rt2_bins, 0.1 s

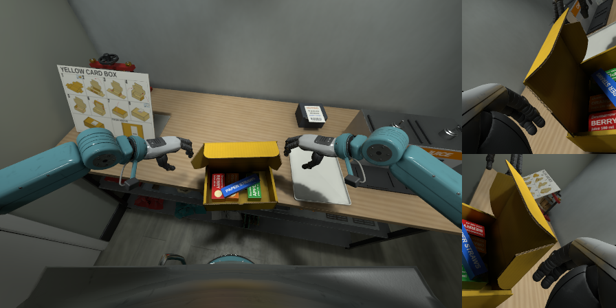R 432 -211 947, 14 14 -98, 64 75 19, 52, tips 16 14 124, 21 80 126, 4 81 125. L 426 161 947, 14 -14 -98, -64 74 -20, 51, tips 16 -14 124, 21 -80 125, 4 -80 125. Base. Head 0 54. Camera 123 0 1407, 58 0 -81, 0 -100 0

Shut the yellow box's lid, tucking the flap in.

0 112 125 123 129 129 126 115 128 128 128 128 128 128 128 128 128 111 129 123 128 129 133 117 128 128 128 128 128 128 128 128 128 128 128 128 128 128
